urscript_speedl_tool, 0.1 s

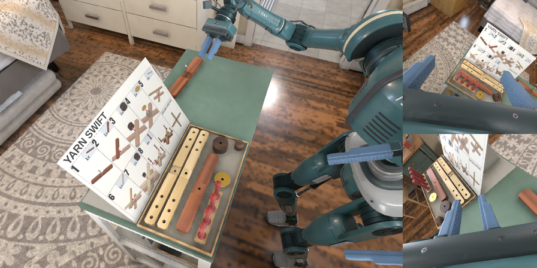R 29 545 747, -45 59 -67, -67 26 69, 28. L 195 315 126, -86 50 13, 3 -21 98, 110. Base. Camera 777, 2 80 60, 100 -2 0

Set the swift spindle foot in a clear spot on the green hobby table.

speedl(in_tool([-0.091, 0.237, 0.029, -0.62, -0.24, 0.23]), a=5) # right
rq_move(189) # right
speedl(in_tool([0.000, 0.000, 0.000, 0.00, 0.00, 0.00]), a=5) # left
rq_move(0) # left
set_base([0.000, 0.000, 0.00])
